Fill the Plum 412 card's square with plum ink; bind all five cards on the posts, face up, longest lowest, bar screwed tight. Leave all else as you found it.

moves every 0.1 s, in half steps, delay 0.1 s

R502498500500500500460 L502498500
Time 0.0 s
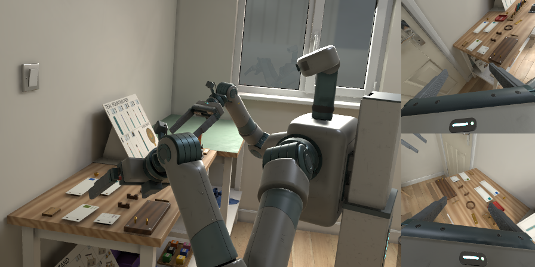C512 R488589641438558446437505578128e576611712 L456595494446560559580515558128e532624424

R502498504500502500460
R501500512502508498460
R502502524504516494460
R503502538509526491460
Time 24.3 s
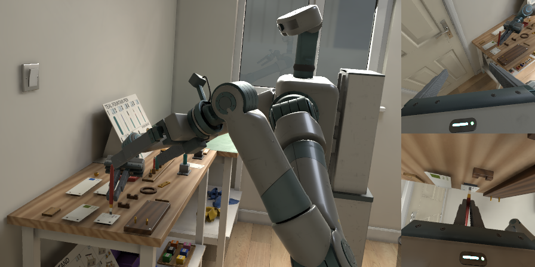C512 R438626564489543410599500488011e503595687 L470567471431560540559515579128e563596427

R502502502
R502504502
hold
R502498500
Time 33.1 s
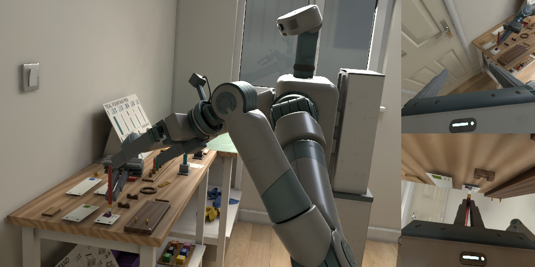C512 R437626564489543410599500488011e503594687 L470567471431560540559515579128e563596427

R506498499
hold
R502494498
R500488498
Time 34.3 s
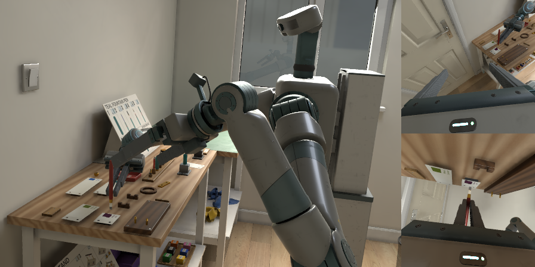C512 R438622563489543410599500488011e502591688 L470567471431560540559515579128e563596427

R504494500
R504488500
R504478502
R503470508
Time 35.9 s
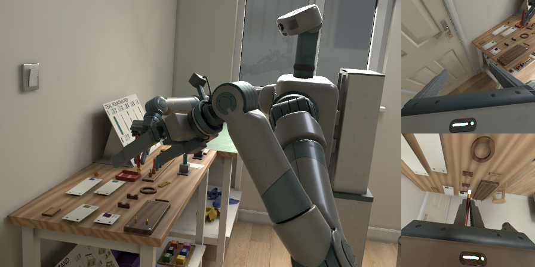C512 R454609611487564424599499483011e521570721 L470567471431560540559515579128e563596427

R538502640531506491500
R540502640531506491500
R540500640531506491500
R540502640531504491500
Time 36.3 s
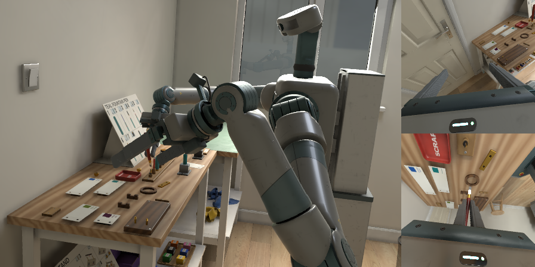C512 R460609635489577437598497479011e532561731 L470567471431560540559515579128e563596427

R538504640531504491500
R536504640531504491500
R538504640531506491500
R538502642531506491500e548470522
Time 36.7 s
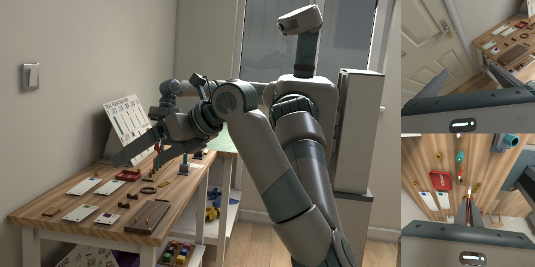C512 R466610660491588453597496476011e542555738 L470567471431560540559515579128e563596427

R538504642531506489500e544468520
R536504640531506489500
R538506640529506488500
R538506640529506488500
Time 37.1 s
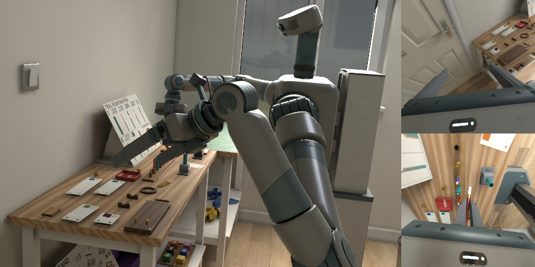C512 R473611684496595469596495471011e551550742 L470567471431560540559515579128e563596427

R538508640531506489500
R538510640531504489500
R538510640531504489500
R538510640529506488500
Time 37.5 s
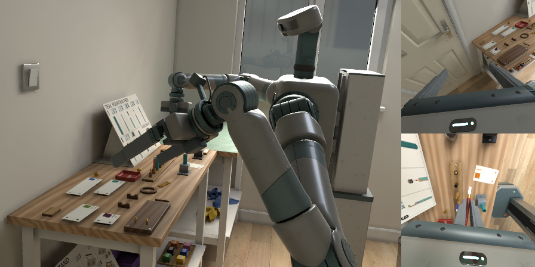C512 R479613709501599486594494467011e558548744 L470567471431560540559515579128e563596427

R538512640531506489500e521494508
R538514640531506487500e516494505
R538516640531506487500e512498503
R536520638529506486500e510502505
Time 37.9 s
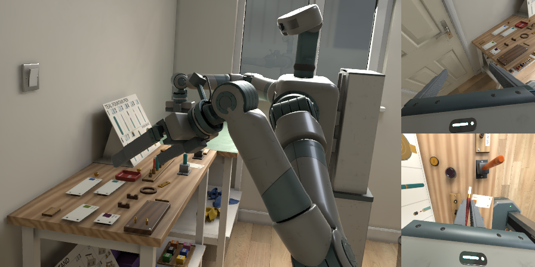C512 R485615733509600504592493463011e563547745 L470567471431560540559515579128e563595427

R537526636529504486500e508504503
R537530634529504486500
R537538632531504487500
R535548625529506488500
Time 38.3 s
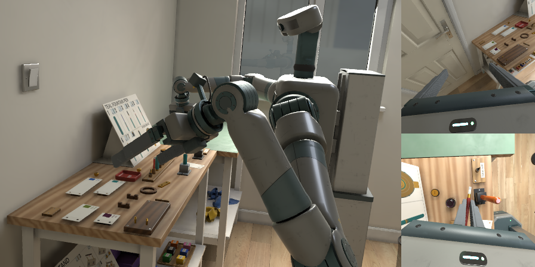C512 R492620757517597520591492458011e565548746 L470567471431560540559515579128e563596427

R531562607527504488500
R525570586521502492500
R515572556515500493500
R509564531508500499500
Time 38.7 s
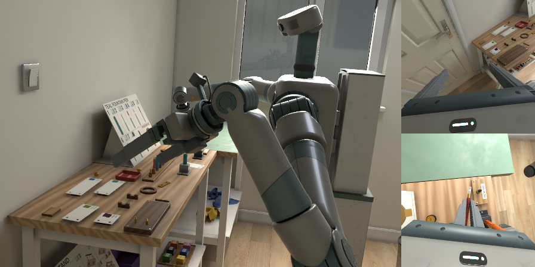C512 R497630775525591532589492455011e564551745 L470567471431560540559515579128e563596427

R505548512
R502532504502500500500
R500518500
R500510498
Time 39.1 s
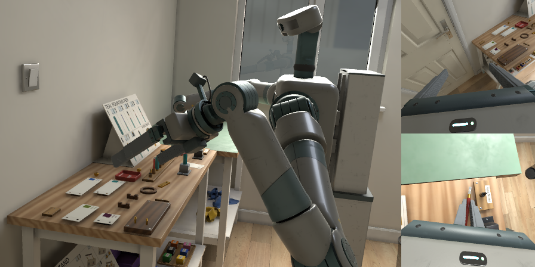C512 R497638778525590535589493455011e562555745 L470567471431560540559515579128e563596427

hold
hold
hold
R502500500500500500517
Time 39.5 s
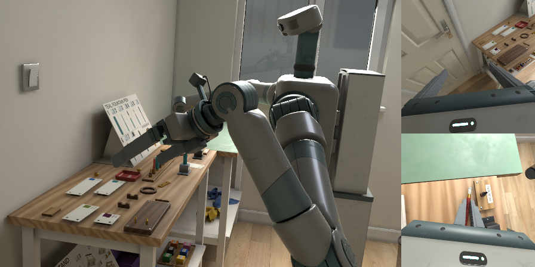C512 R497640778525590535589493454011e562555745 L470567471431560540559515579128e563596427

hold
hold
hold
R500494498
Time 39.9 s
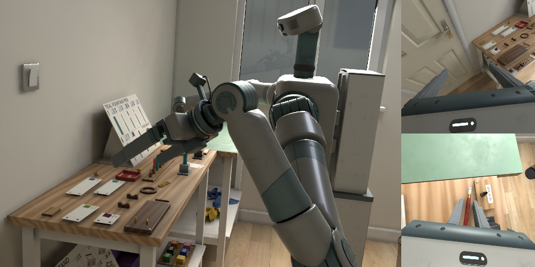C512 R497640778525590535589493454028e562556745 L470567471431560540559515579128e563596427

R500490498
R500482498
R500470498
R495454492e498482500
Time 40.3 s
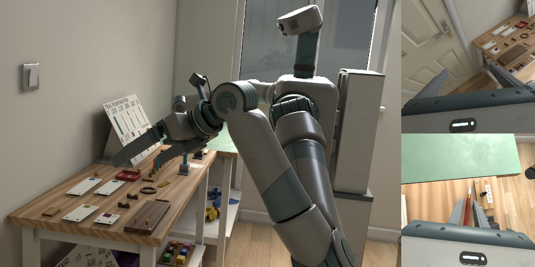C512 R497638778525590535589493454028e562555745 L470567471431560540559515579128e563596427

R484438481e490472499
R467430463500492500500e480470496
R447430443500480502500e476480494
R430438424500462502500e470480493
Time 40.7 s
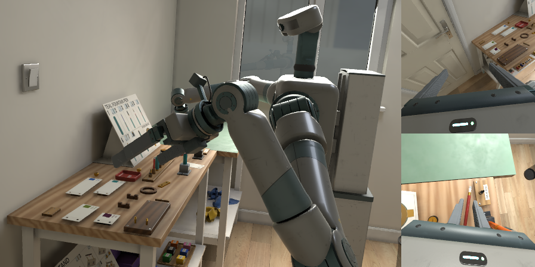C512 R493628774524590536590493457028e561551745 L470567471431560540559515579128e563596427

R421452411500446502500
R416464404500434500500
R412470398498428502500
R411478394498426502500
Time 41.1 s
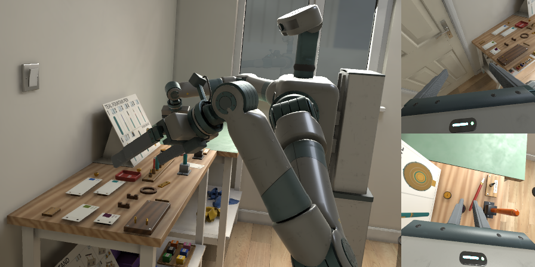C512 R479620758511590541599494488028e556548743 L470567471431560540559515579128e563596427

R413482392498426502500
R415486388498426502500
R417488387498426502500e459490482
R418490385498426502500
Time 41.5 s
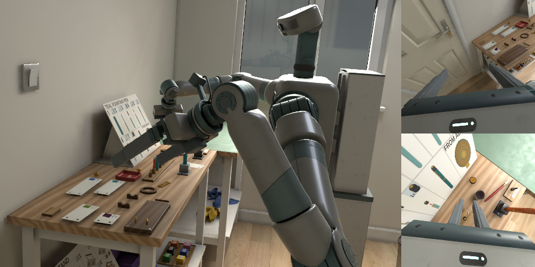C512 R464617739491591541594494533028e550547741 L470567471431560540559515579128e563596427

R420492383498426502500
R422496379496426500500
R424496377496426500500
R426498377496426500500e448498473
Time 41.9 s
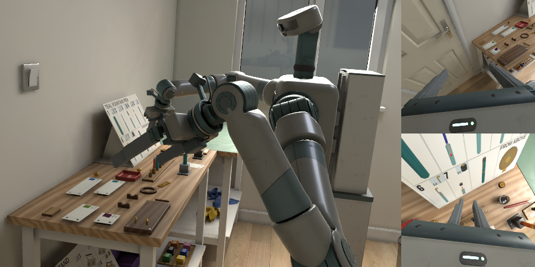C512 R449616718475591532571495571028e542546738 L470567471431560540559515579128e563596427

R426498377498426502500e446500471
R428500375498426502500e445498467
R433502374496426502500
R435502374496426500500
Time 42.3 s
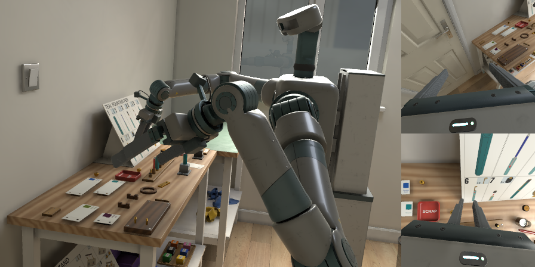C512 R436616696464592517533496594028e533546733 L470567471431560540559515579128e563596427

R437502374496426500500
R437504372498424500500
R439506372498424500500e429508444
R441506370498424500500
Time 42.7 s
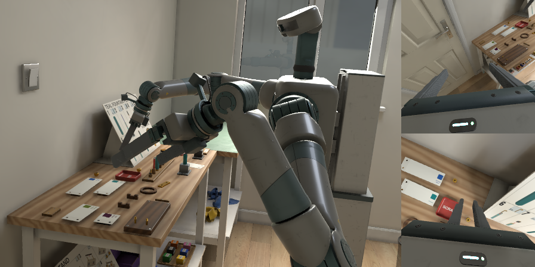C512 R426617677461592500494497600028e522547726 L470567471431560540559515579128e563596427

R443508371498426500500
R447512371498426500500
R449514373498426500500
R448516375498424500500
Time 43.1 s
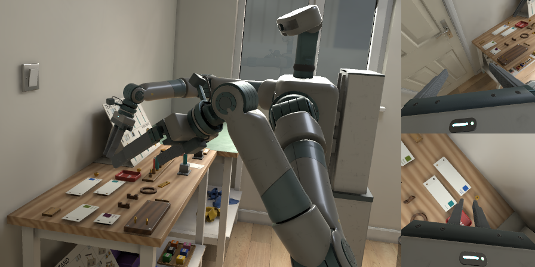C512 R415619651468593480446499584028e509550713 L470567471431560540559515579128e563596427

R450520375498424500500
R452524377500426500500
R456530382500428500500
R463536394500434500500
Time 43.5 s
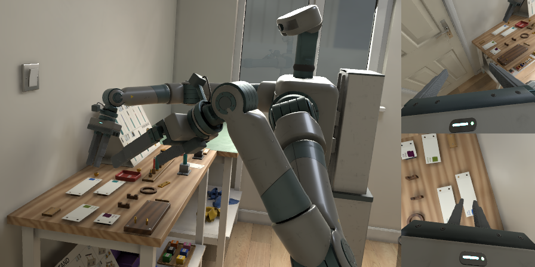C512 R407623632479593469417500556028e495555695 L470567471431560540559515579128e563596427

R471540415500444500500
R483538444500460500500
R490530471500476502500
R499520490
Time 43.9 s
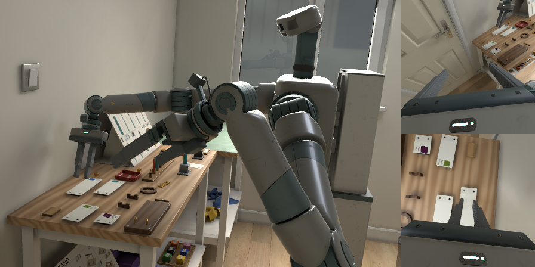C512 R400630615493593463402501522028e486560671 L470567471431560540559515579128e563596427

hold
hold
hold
hold
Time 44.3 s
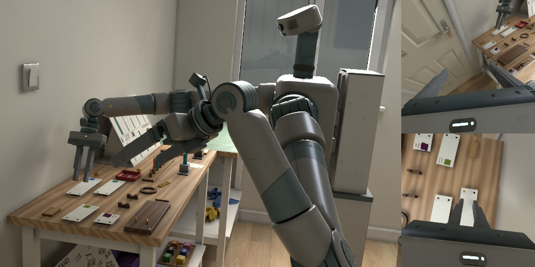C512 R400632614493593463402501519028e485562668 L470567471431560540559515579128e563596427

hold
hold
R502498502500500500540
R502498502500500500540
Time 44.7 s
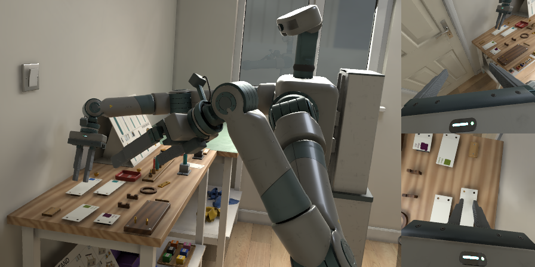C512 R400632614493593463402500519028e485562668 L470567471431560540559515579128e563596427

R502498502500500500534
hold
hold
R504506502
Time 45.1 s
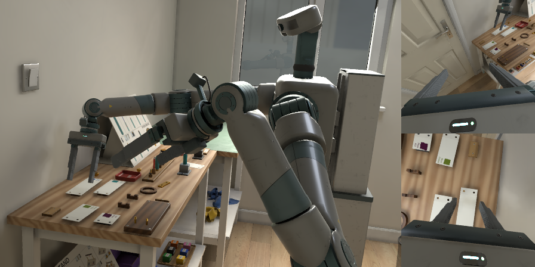C512 R400632614493593463402501520070e485562668 L470567471431560540559515579128e563596427

R504516502
R504528502502498500500
R502534502
R502528502
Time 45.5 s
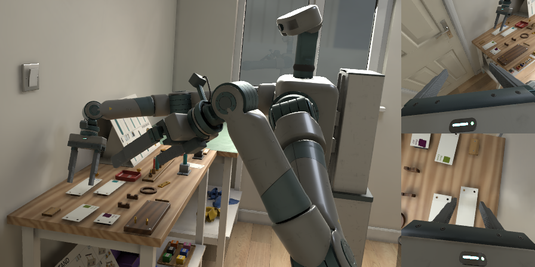C512 R400636615493593463402500519070e485563667 L470567471431560540559515579128e563596427

R502516502
R504504502
R504500502
hold
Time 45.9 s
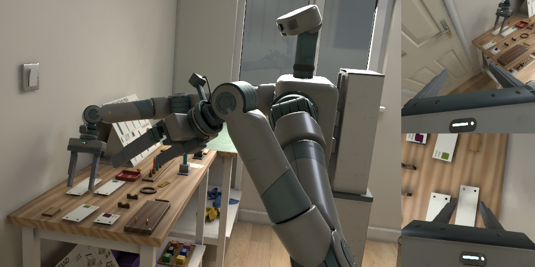C512 R400639615494593464402500519070e485565665 L470567471431560540559515579128e563596427

hold
hold
R502496500500500502487
hold
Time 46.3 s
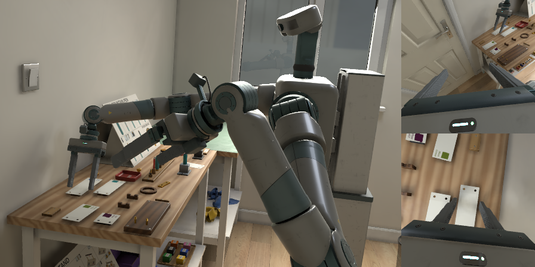C512 R400639615493593464402500519070e485565666 L470567471431560540559515579128e563596427

hold
hold
R504496500
R504492500500500500496
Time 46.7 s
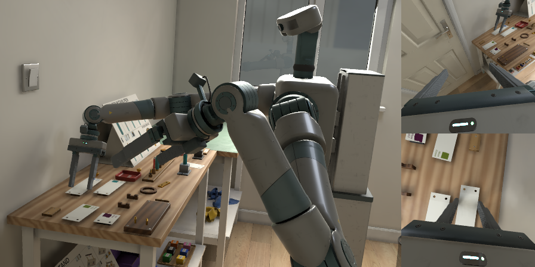C512 R400639615493593464402500519059e485565666 L470567471431560540559515579128e563596427

R504484500
R504476500
R510466495
R521456486
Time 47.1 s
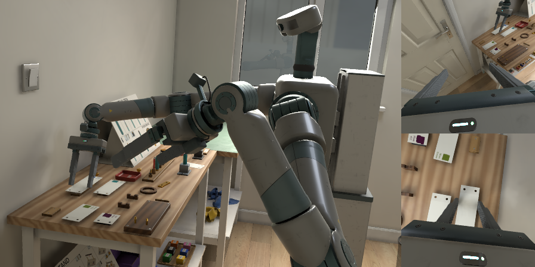C512 R400636614493593464402500519059e485564667 L470567471431560540559515579128e563596427

R541452469
R560452451
R578460434
R591468425
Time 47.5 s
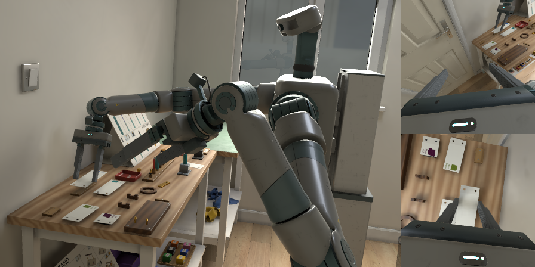C512 R407629608492593464402499519059e486560673 L470567471431560540559515579128e563596427

R597478420498500498500e506480525
R600482416e503486512
R602488414e500484504
R602490414e497490494
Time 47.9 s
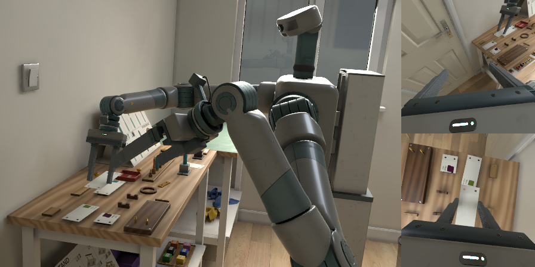C512 R423625594492593464402499519059e488557679 L470567471431560540559515579128e563596427

R602492414
R602492414
R602496414
R600498414
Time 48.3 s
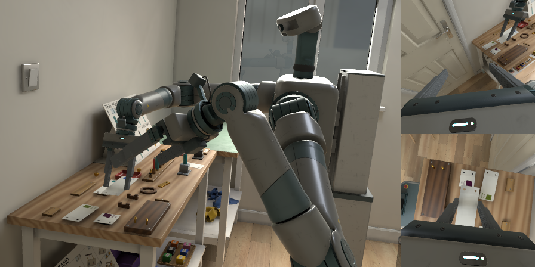C512 R439624581493593464402500519059e488555678 L470567471431560540559515579128e563596427

R598502416
R597506418
R589510427
R573516440
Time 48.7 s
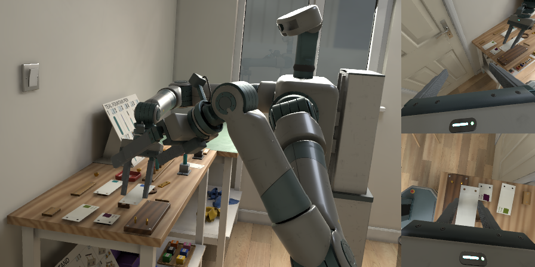C512 R456624566493593464402500519059e485554671 L470567471431560540559515579128e563596427

R552520458
R530522476
R513518491
R506512499
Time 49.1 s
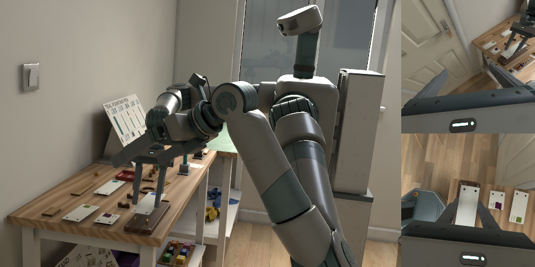C512 R466628557493593464402500519059e484557665 L470567471431560540559515579128e563595427

R502506502
R502502502
hold
hold
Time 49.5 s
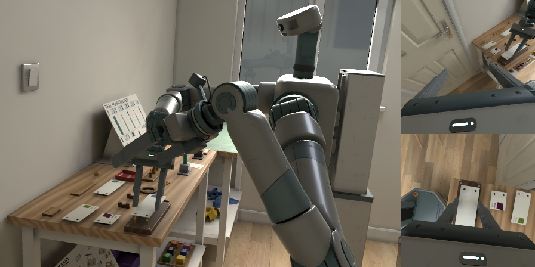C512 R466630557493593464402500519059e484558665 L470567471431560540559515579128e563595427

hold
hold
hold
hold
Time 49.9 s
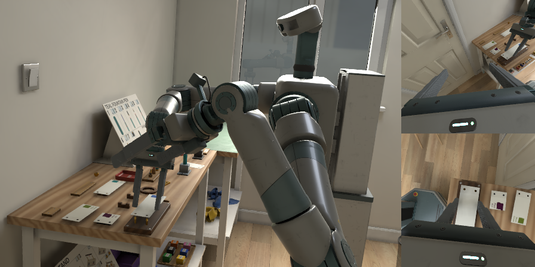C512 R466630557493593464402500519059e484558665 L470567471431560540559515579128e563595427

hold
hold
hold
R502502500500498500500
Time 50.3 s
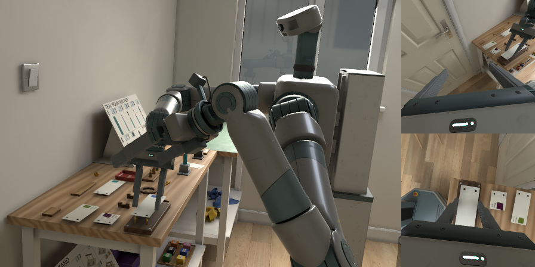C512 R466630557493593464402500519059e484558665 L470567471431560540559515579128e563596427

R502508498500496500500
R504512498
R504514500
R502512500
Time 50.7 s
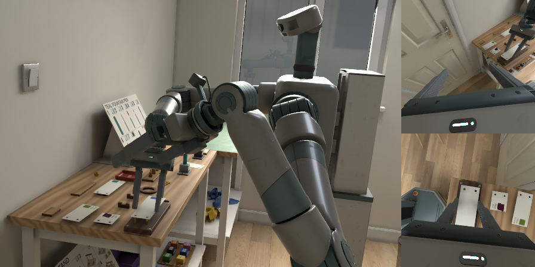C512 R466631556494593464402500517059e484559665 L470567471431560540559515579128e563596427

R502512502
R502508502
hold
R502500502
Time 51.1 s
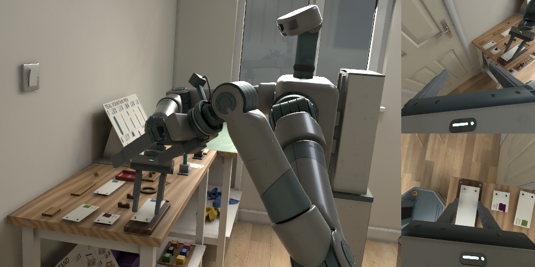C512 R466634557494593464401500517059e484560664 L470567471431560540559515579128e563595427

R500500500
hold
R502500498
R504500500
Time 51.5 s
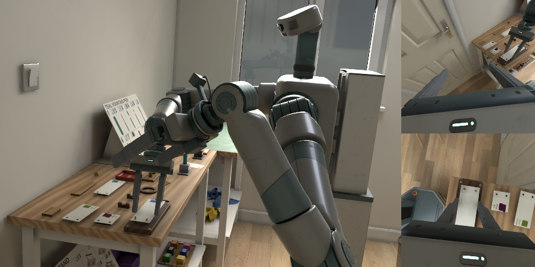C512 R466634556494593464401500517059e484561664 L470567471431560540559515579128e563595427

hold
R504500502
R504500504
R502504502
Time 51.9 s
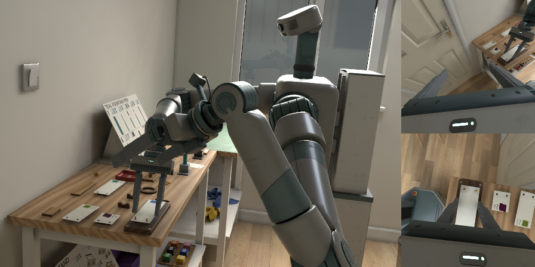C512 R466634556494593464401500517059e484561664 L470567471431560540559515579128e563595427

R502506502
R502508500
R502508500
hold
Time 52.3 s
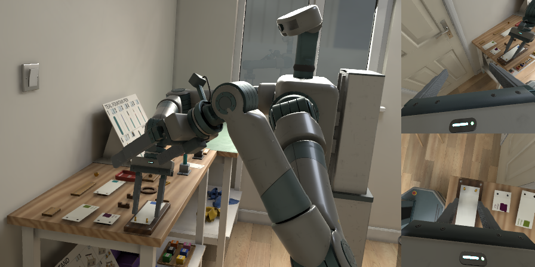C512 R466636556494593464401500517059e484562664 L470567471431560540559515579128e563595427

hold
hold
R502498502500500500511
hold
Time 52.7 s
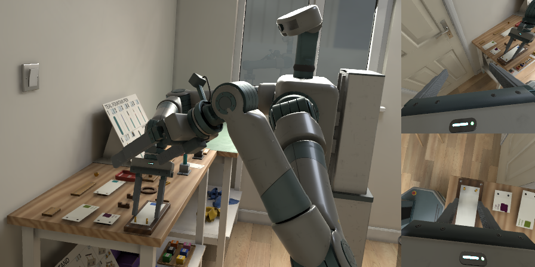C512 R466636556494593464401500517059e484562664 L470567471431560540559515579128e563595427

hold
hold
hold
R502494500
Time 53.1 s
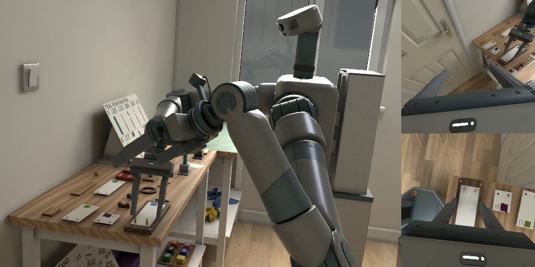C512 R466636556494593464401500517070e484562664 L470567471431560540559515579128e563595427

R502490500
R502480502
R500472504
R493464515
